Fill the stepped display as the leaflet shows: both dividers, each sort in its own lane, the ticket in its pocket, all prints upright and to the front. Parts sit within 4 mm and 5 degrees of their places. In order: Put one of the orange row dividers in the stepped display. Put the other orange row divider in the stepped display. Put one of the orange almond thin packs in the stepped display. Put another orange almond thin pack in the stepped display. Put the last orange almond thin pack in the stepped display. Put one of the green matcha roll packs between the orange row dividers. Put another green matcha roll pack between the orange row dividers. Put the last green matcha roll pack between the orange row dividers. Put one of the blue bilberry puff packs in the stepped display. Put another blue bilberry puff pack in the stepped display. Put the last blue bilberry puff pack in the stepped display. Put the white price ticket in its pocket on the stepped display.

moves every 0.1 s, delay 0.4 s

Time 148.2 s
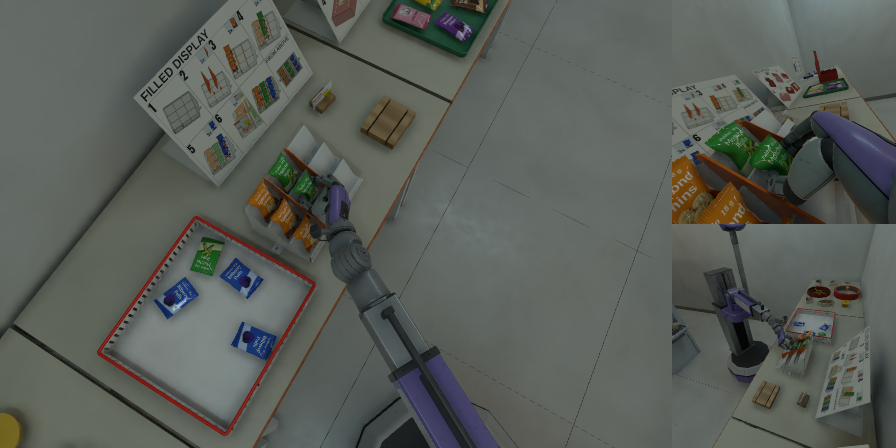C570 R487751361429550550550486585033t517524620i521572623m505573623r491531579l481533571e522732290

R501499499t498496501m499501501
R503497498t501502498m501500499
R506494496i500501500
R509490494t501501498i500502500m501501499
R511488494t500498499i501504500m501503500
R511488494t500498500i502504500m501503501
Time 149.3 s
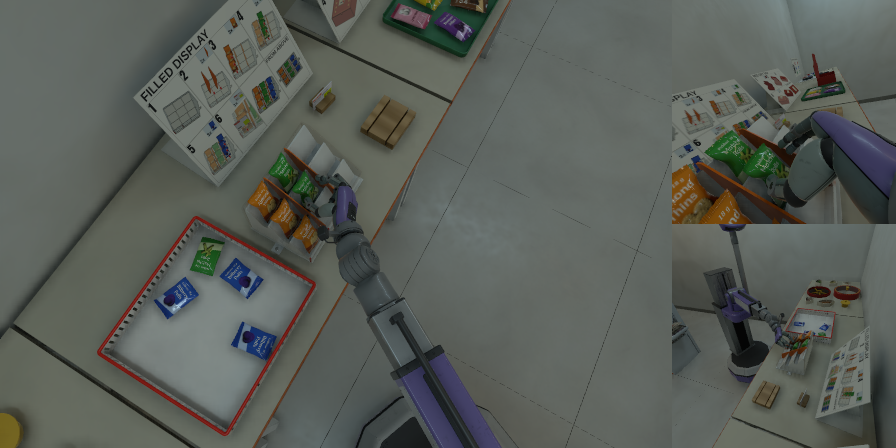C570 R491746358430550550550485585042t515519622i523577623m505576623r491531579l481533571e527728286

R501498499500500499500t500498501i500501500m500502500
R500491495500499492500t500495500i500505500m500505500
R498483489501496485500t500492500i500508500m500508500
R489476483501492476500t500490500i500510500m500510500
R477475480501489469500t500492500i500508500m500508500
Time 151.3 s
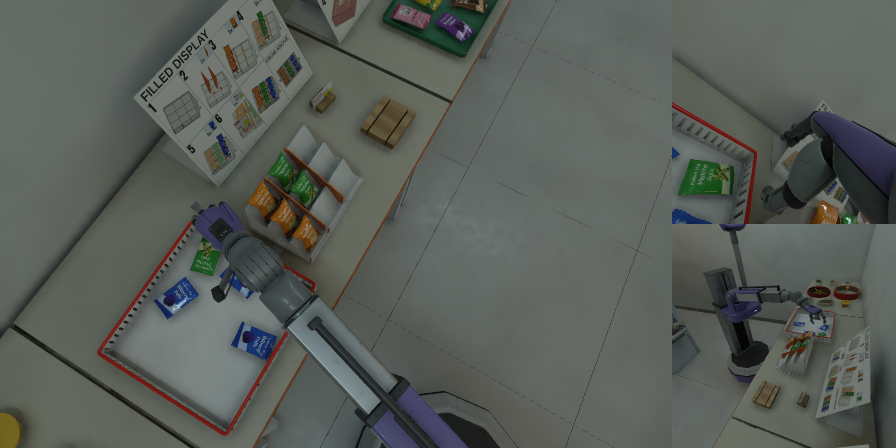C570 R434738329486593533422469555068t515506622i524589623m506589623r491531579l481533571e483703282

R494527495501490485500
R499516498500495493500
R501506499
hold
hold
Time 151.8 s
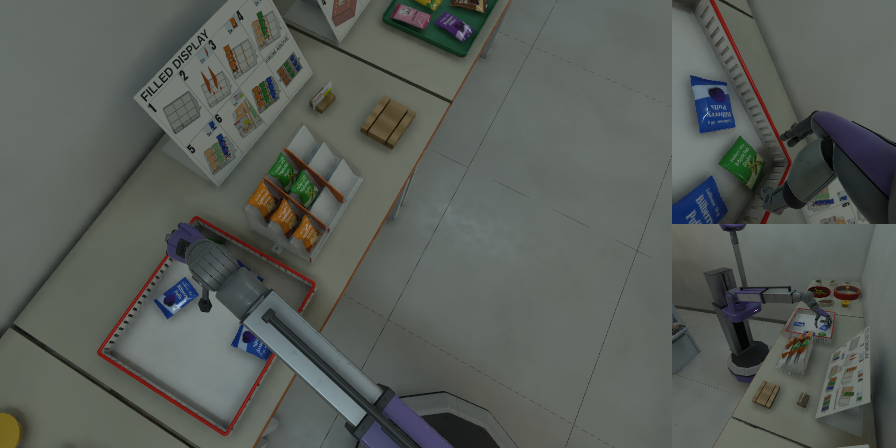C570 R426752324514592538404503527068t515506622i524589623m506589623r491531579l481533571e466707285

hold
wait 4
R503511502500502500500t500502500i500498500m500498500
R504523503501503500500t500504500i500499500r500500499l501500500
R504528503t501514499i499495500m500493499r500499496l501499497
R503524501t500501500i500498500m500499500r500500499l501500500
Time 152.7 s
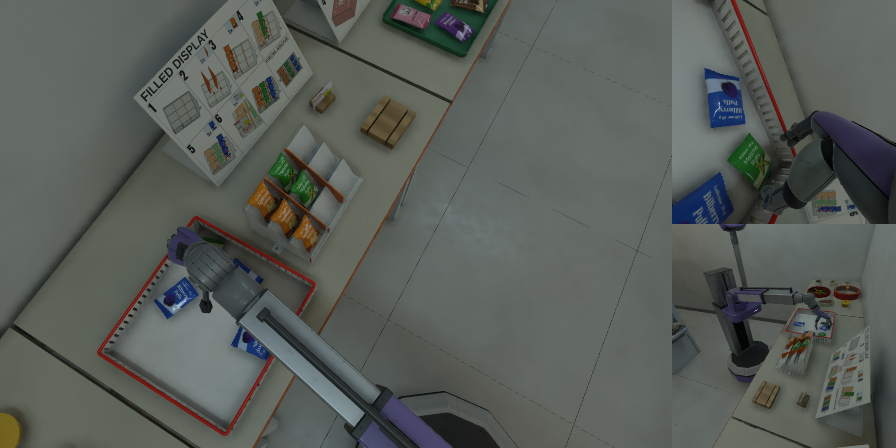C570 R426754324515591538403505526068t515506622i524589623m506589623r491531579l481533571e465708285

R502519500t500496500i501500500l500500501
R501515499i500502500
R501509499
Rt500499500
hold
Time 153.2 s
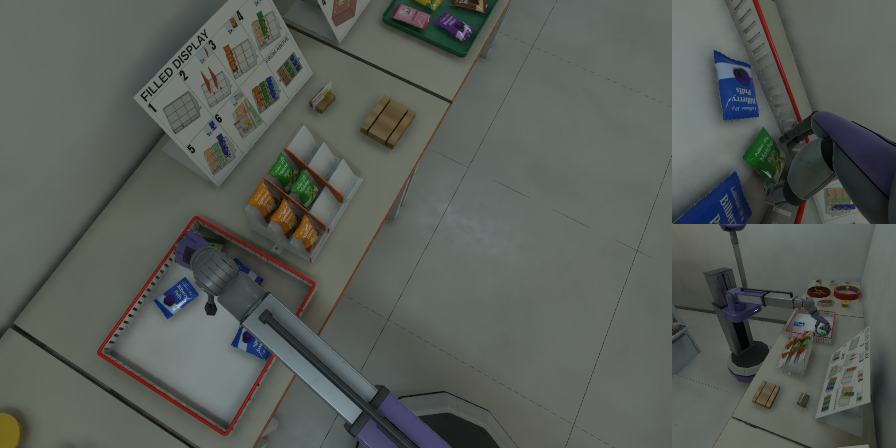C570 R427766325516591538404505528059t515511622i524586623m506586623r491531577l482532570e466718285

hold
Rt502514500i498487500m497489500
Rt503522500i498491501m497491501
Rt503520499i499492501m498491501
Ri500493500m500491500
Ri500488499m500490499
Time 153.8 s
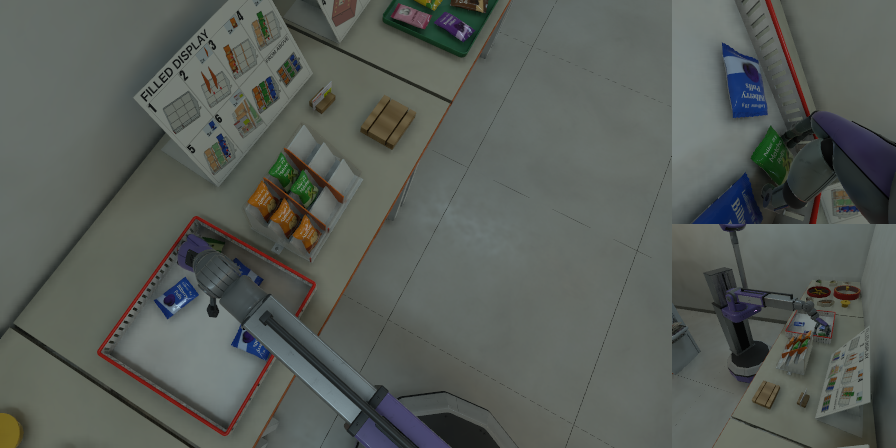C570 R427768325516591538404505528063t515509622i523587623m506586623r491531578l481532570e466721285

Rt500501500i499488499m500490499
hold
hold
Rt500502500i500498500
hold
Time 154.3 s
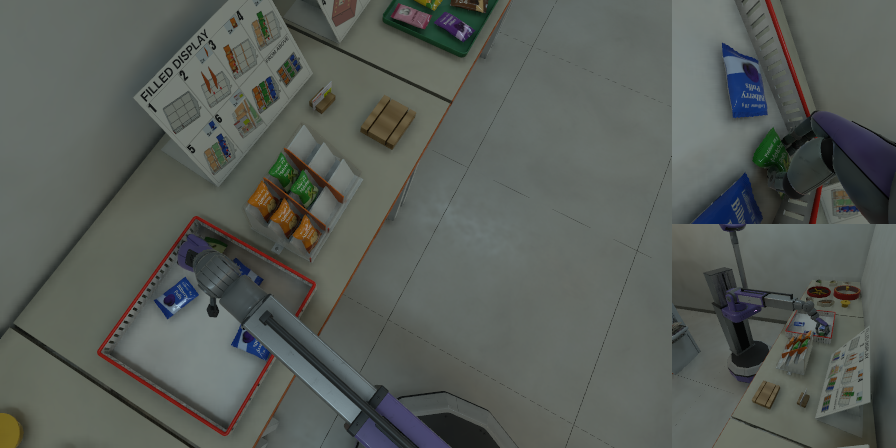C570 R427768325516591538404505528027t518529622i522571623m504570624r491531578l481532570e466721285

hold
hold
hold
hold
hold
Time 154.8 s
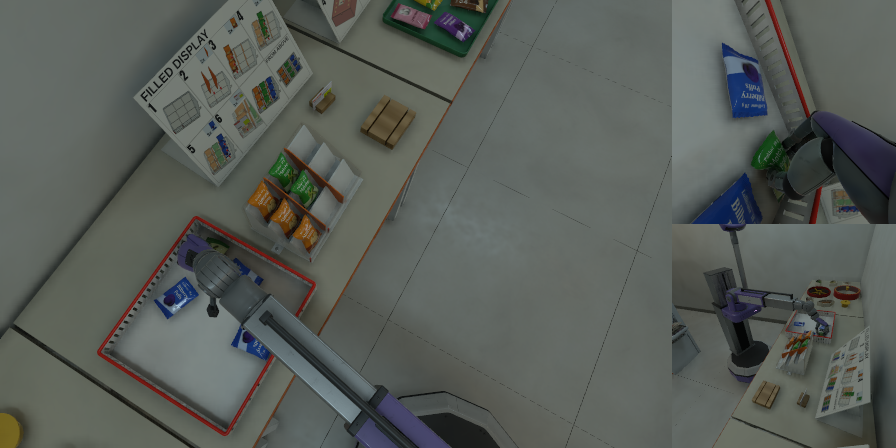C570 R427768325516591538404505528024t518528622i521566623m504566623r491531578l481532570e466721285

R501494500
R501487500500501501500
R502478498499501502500
R503469496499503506500
R507455493498507514500
R513443492498512523500
R521439494496517529500
R528442499495520530500
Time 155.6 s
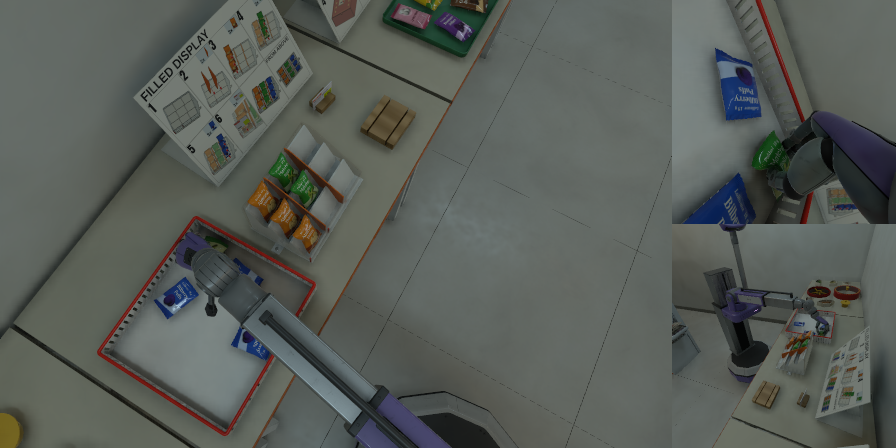C570 R427763324515592537404503529023t518528622i521566623m504566623r491531578l482532570e467715284

R536445506495524529500
R542449512495526526500
R550458520494530522500
R555470527493532518500
R557486533492533516500
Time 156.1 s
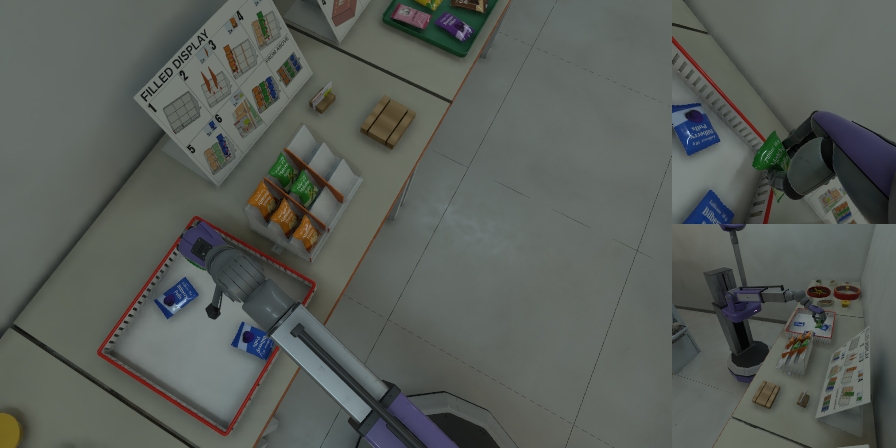C570 R434737322486594532420470552023t518528622i521566623m504566623r491531578l482532570e486701277

R558500537492533516500
R557512537492532518500
R556520537492531521500
R553525534493528524500
R550528531494526527500
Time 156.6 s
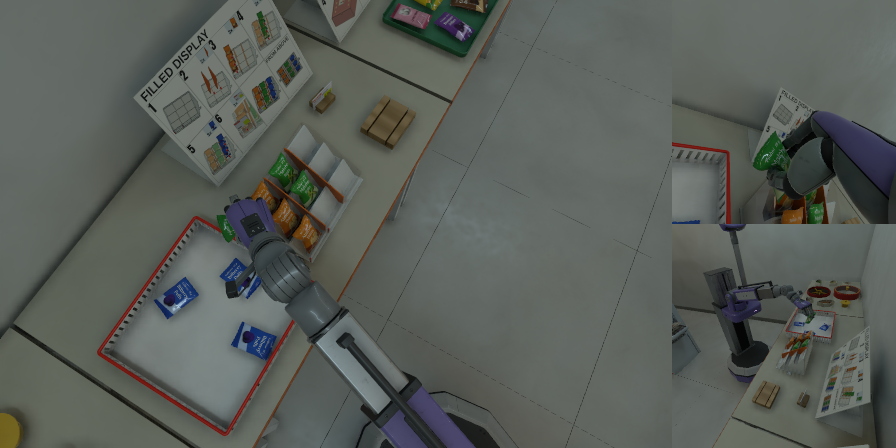C570 R458722333470590533469458586023t518528622i521566623m504566623r491531578l482532570e502696277

R546531526495523529500
R542534522495521529500
R534534515496516524500
R524529508498510516500
R513518503499505508500
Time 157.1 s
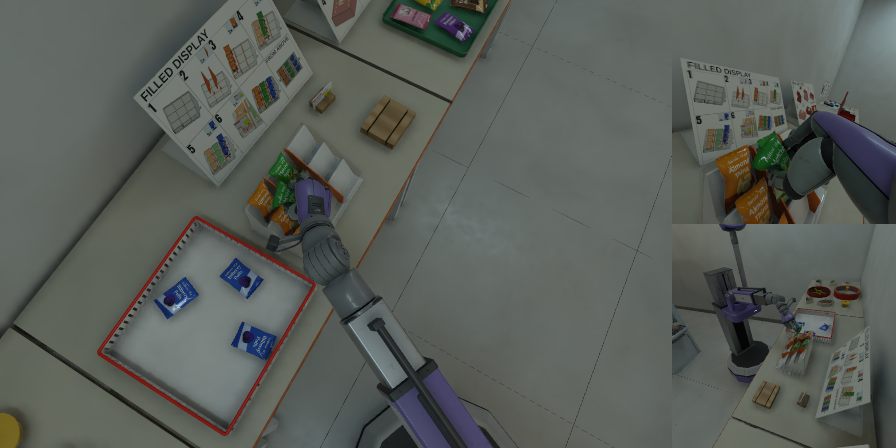C570 R482732350453579539527470592023t518528622i521566623m504566623r491531578l482532570e517709284

hold
R501501500
hold
hold
hold
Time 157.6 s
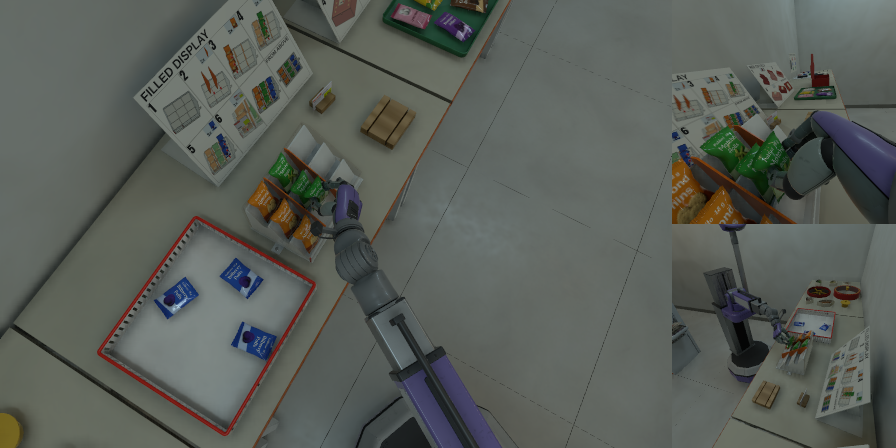C570 R494745356439564547551486585023t518528622i521566623m504566623r491531578l482532570e525720286

hold
hold
R500499499
hold
hold
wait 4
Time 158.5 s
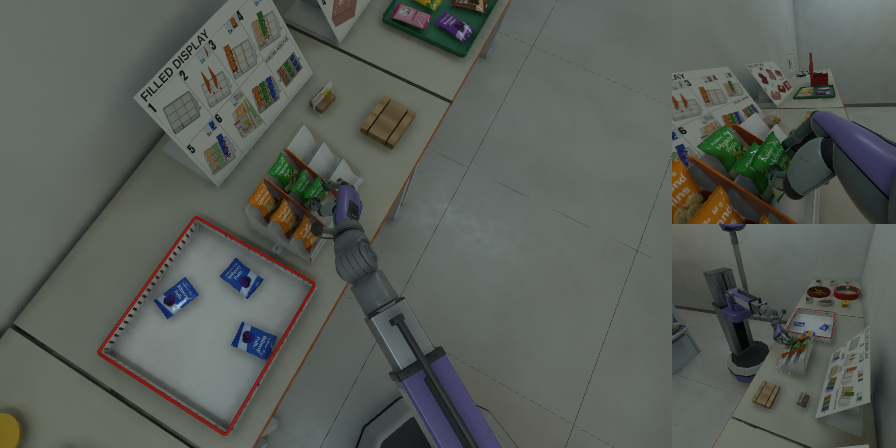C570 R493745355440565547551486585023t518528622i521566623m504566623r491531578l482532570e524721286

hold
R505513498500500501500
R509526496
R511531496
R509527496
R507521497
R506516498
R504509499
hold
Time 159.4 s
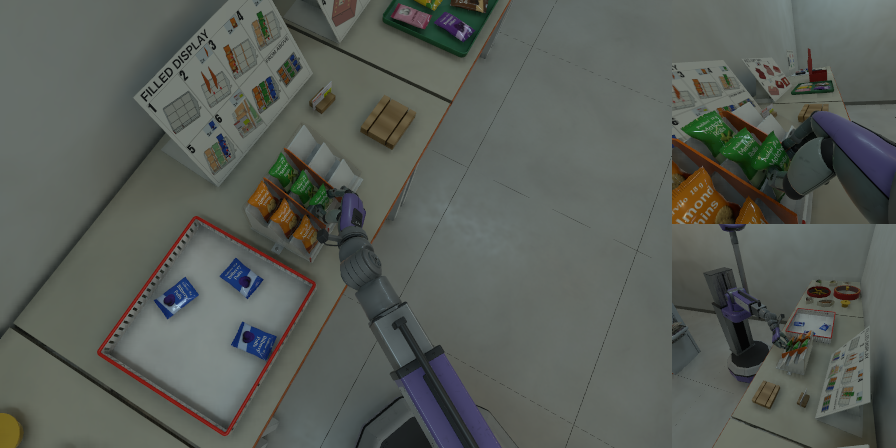C570 R496755354439564547551486585023t518528622i521566623m504566623r491531578l482532570e527729284

hold
hold
Rt499494500i500506501m500507500
hold
Ri500506500
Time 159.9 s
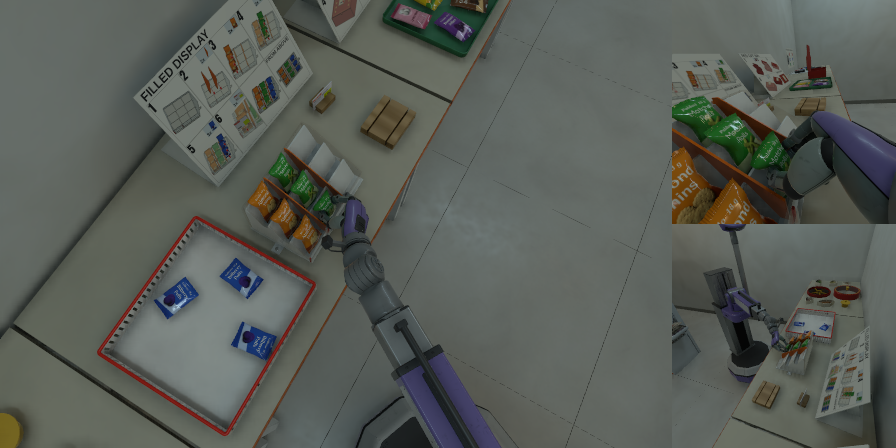C570 R498760354439564547551486585023t518528622i521566623m504566623r491531578l482532570e529733284

Ri500506500
Rt499497499i500506500
Rt498496499i500506500
Rt498495499
Rt497494500
Rt497494501
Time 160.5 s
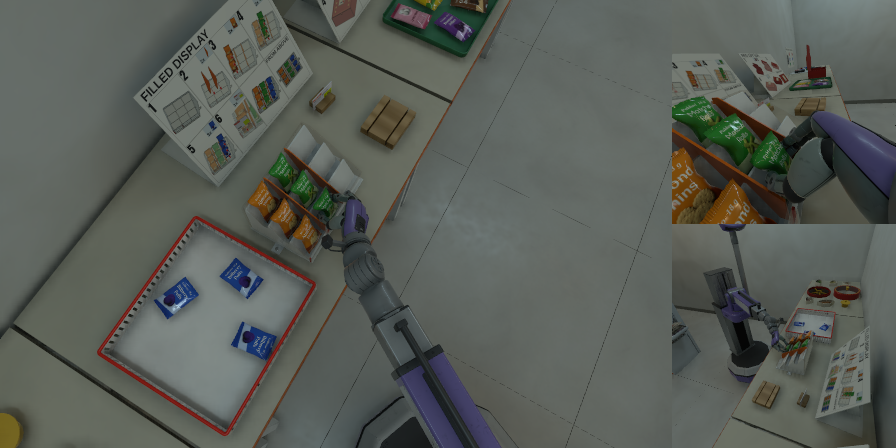C570 R498760354439564547551487585035t517524622i521575624m504573623r491531578l482532570e529733284

Rt497495502
Rt497496503
Rt497498503
Rt498500501
R501499499t500498498i503500500m503504500
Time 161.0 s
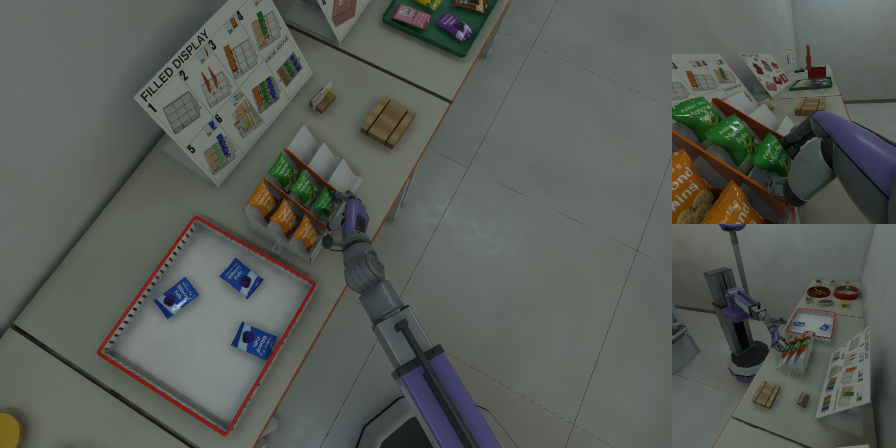C570 R498760354439564546551487585040t516521621i521579624m504573623r491531578l482532570e529733284

R504497498t501498497
R507493496t500496497i502499499
R510490494i500498499
R511488494t500499500i500498499
R511489494
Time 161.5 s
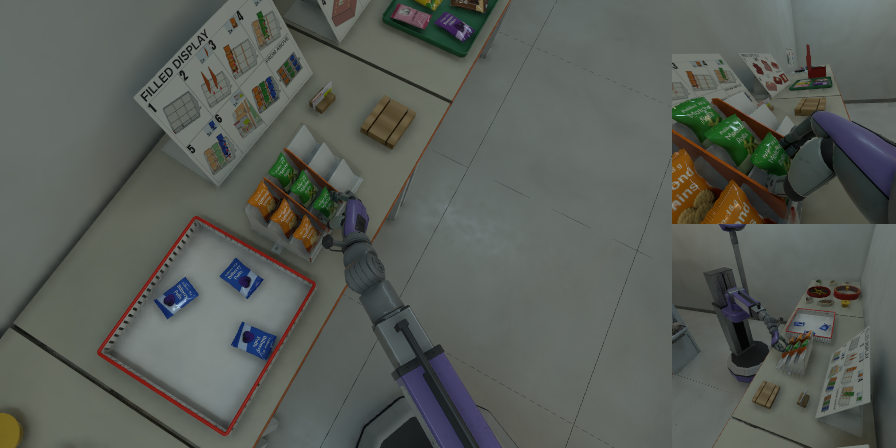C570 R498759353439564546551487585041t515521623i523579624m505575623r491531578l482532570e529732283

R508491495t500501501i500499500
hold
hold
hold
R500489492497502494500t500498500i500502500m500502499
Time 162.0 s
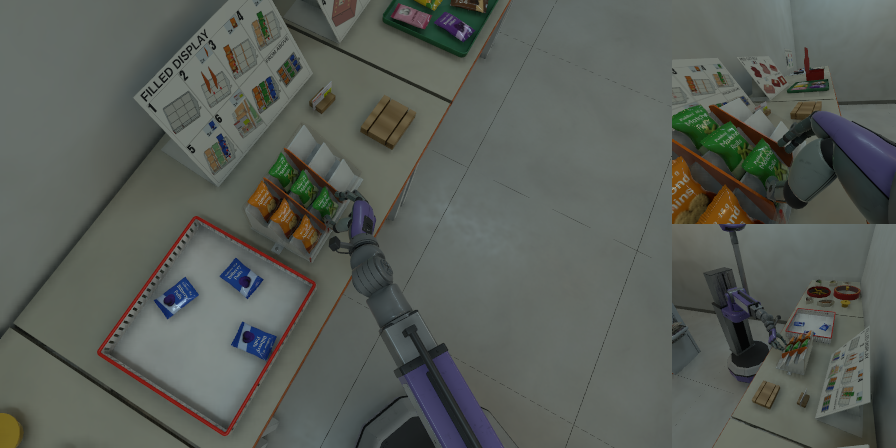C570 R503755351439564547551487585044t515518621i524577623m507577623r491531578l482532570e533729280

R496479482493504487500t500494500i500506500m500505499
R481472469489507479500t500491500i500509500m500508500
R464472461486508475500t500489500i500510500m500510500
R449474455487508478500
R442478454489507484500t500496500
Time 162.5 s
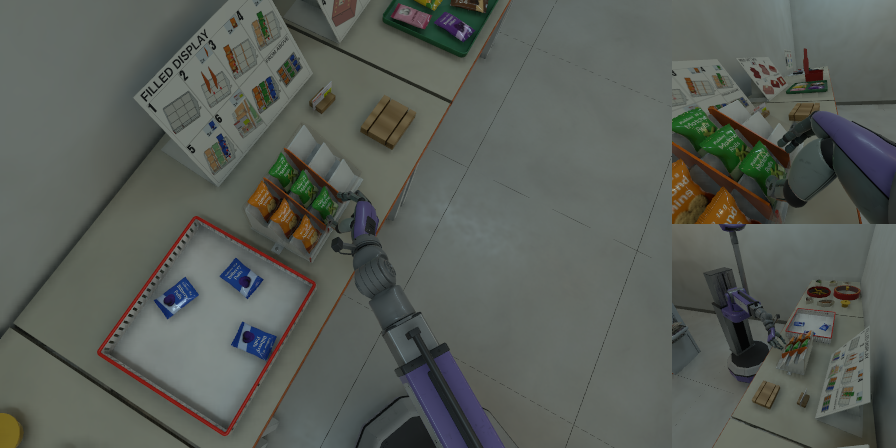C570 R503752349443568546551486585045t515518622i524578623m507578623r491531578l482532570e530723278

R437485455490506490500
R435490458489505493500
R437498465486504492500
R441504473483503489500
R449509482480502486500
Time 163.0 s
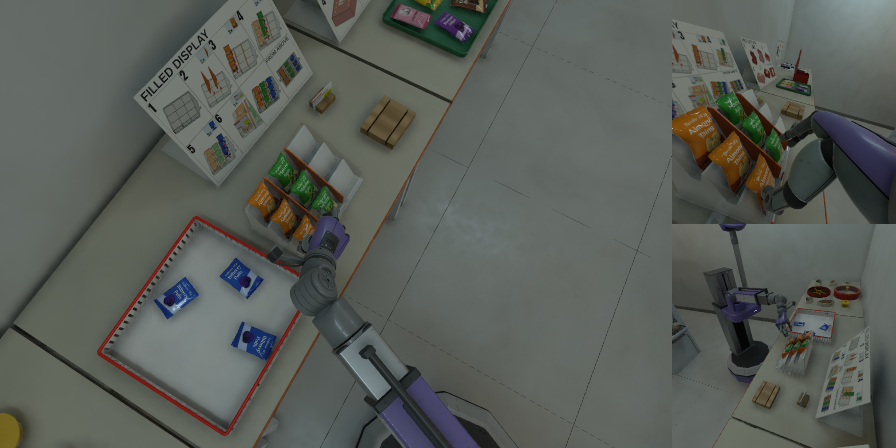C570 R484742329474590536557485581068t515506622i524589623m507589623r491531578l482532570e498706268

R457512489478502485500
R464515494477502483500
R470518497477501483500
R479522499481501486500
R488522500487501491500
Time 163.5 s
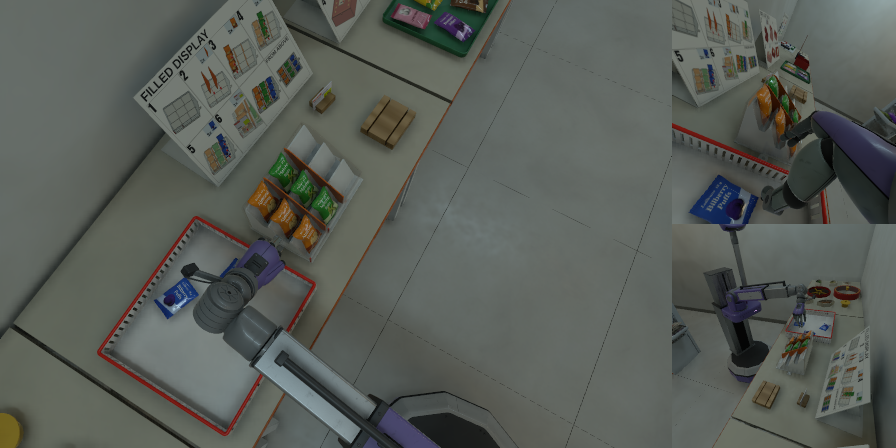C570 R456743314493599512560494579068t515506622i524589623m507589623r491531578l482532570e463700271

R496515500493500495500
R499506499
R501500499499500500500
hold
hold
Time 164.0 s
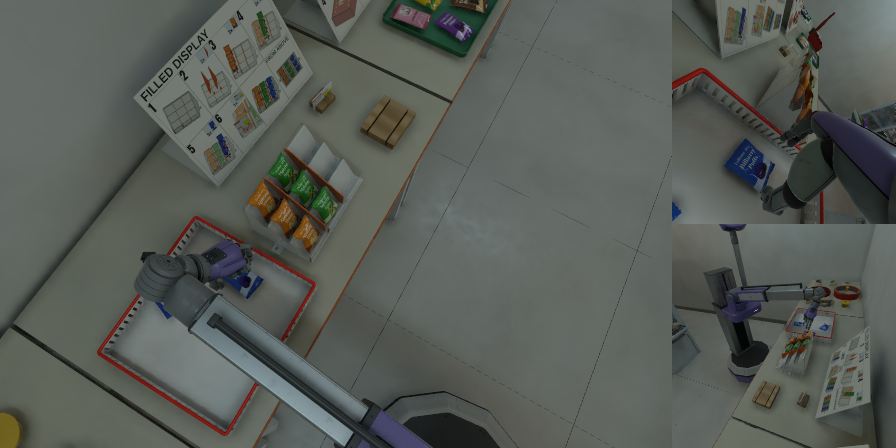C570 R446753312515597483562504578068t515506622i524589623m507589623r491531578l482532570e444706283

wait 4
R502498500
hold
hold
R502499500
hold
R500500498500500501500
R494505490500500506500
R488512482500501512500
R488518481500501513500
R492520485499501510500
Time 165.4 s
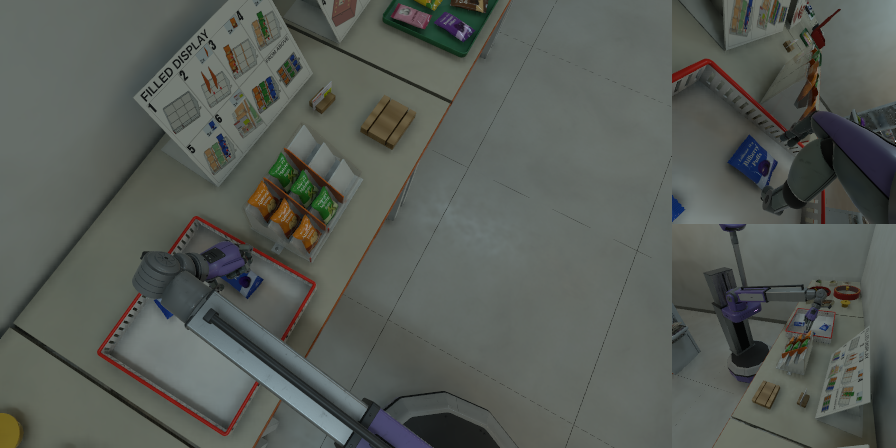C570 R446754312516597481562505578068t515506622i524589623m507589623r491531578l482532570e444706283

R496519492
R499516497500500502500
R498510497
R497503494
R496499492
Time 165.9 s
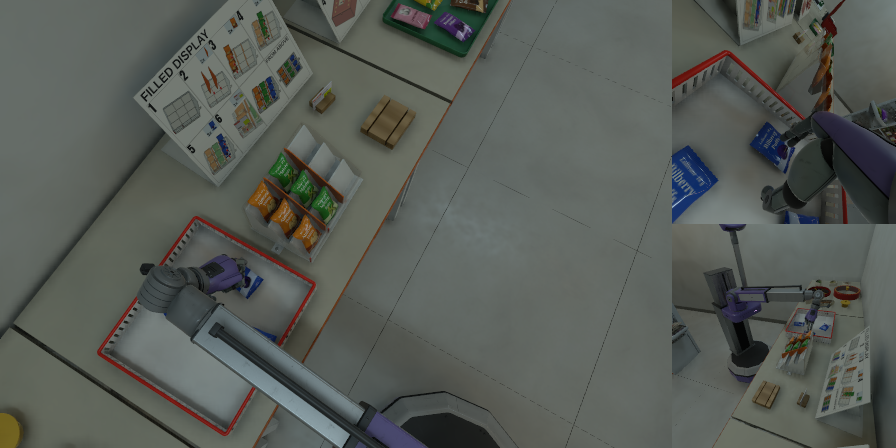C570 R440761305501598481562515577068t515506622i524589623m507589623r491531578l482532570e446711277

R496499492
R498499495
R500498498
R501492500
R502486501
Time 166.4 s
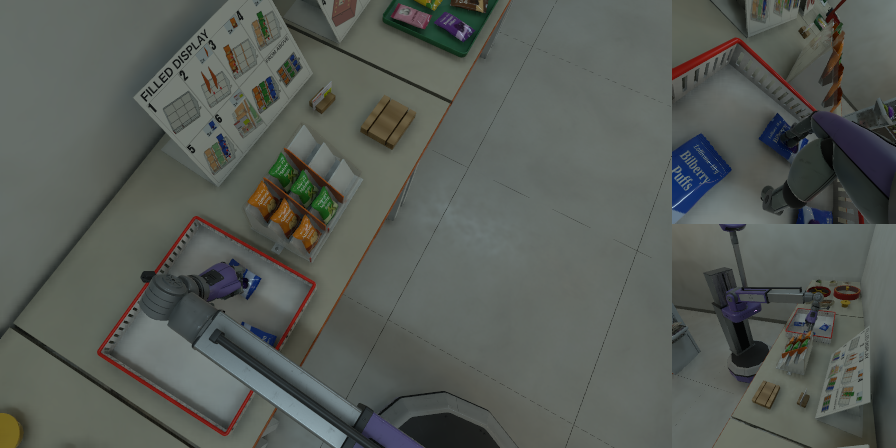C570 R438765303500598481561515578068t515506622i524589623m507589623r491531578l482532570e445713274

R507484508500500496500
R513486516500499492500
R515487522500499489500
R515488521501499489500
R510492514501499492500
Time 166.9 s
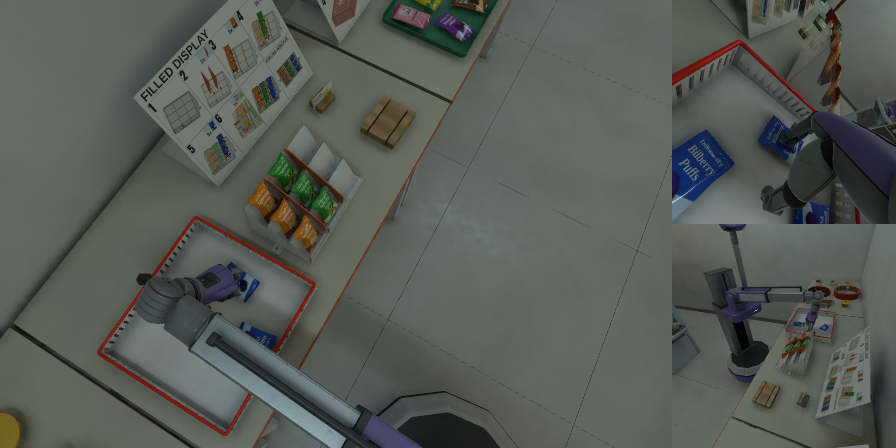C570 R438762302501598481561515578068t515506622i524589623m507589623r491531578l482532570e445710275

R506496506
hold
hold
hold
R502509501500497500500
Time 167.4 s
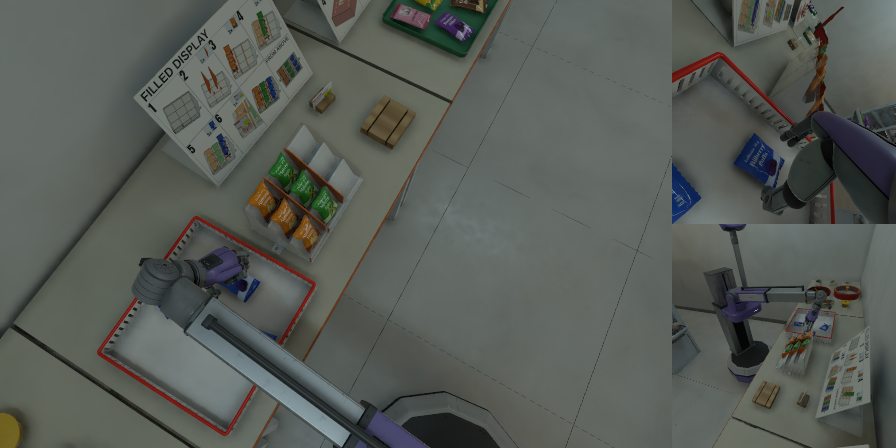C570 R444757310516597481562505579068t515506622i524589623m507589623r491531578l482532570e442709282

R502519502500495500500
R502522501
R501519500
R501515499
R502512500
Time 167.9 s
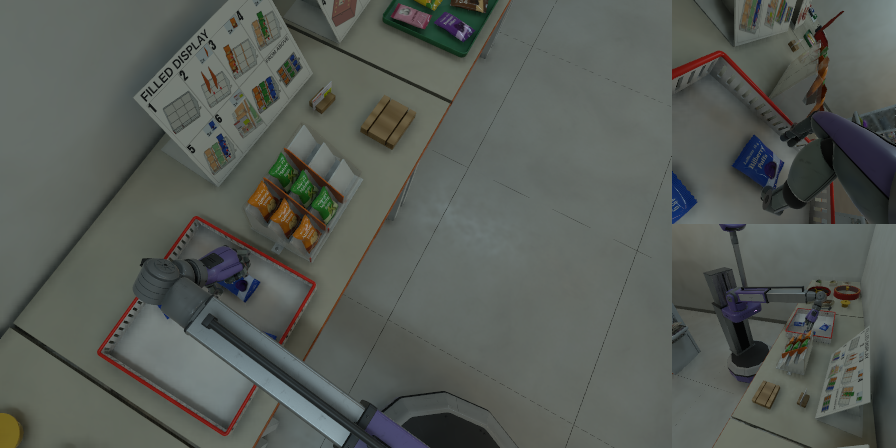C570 R444761311517597482559505581068t515506622i524589623m507589623r491531578l482532570e443712281

R502507500
hold
hold
hold
Rt502512501i498492501m497490501
